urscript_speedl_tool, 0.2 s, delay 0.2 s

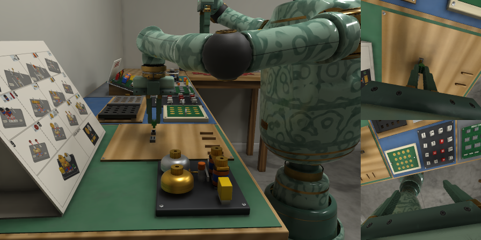R 91 -36 1145, 0 100 0, -6 0 100, 110. L -72 219 793, 0 100 0, 100 0 6, 13. Base. Camera 266, 0 27 96, 100 -1 0

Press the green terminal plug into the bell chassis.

speedl(in_tool([0.000, 0.000, 0.000, 0.00, 0.00, 0.00]), a=5) # right
rq_move(0) # right
speedl(in_tool([-0.188, 0.106, -0.062, 0.00, 0.00, 0.00]), a=5) # left
rq_move(255) # left
set_base([0.000, 0.000, 0.00])
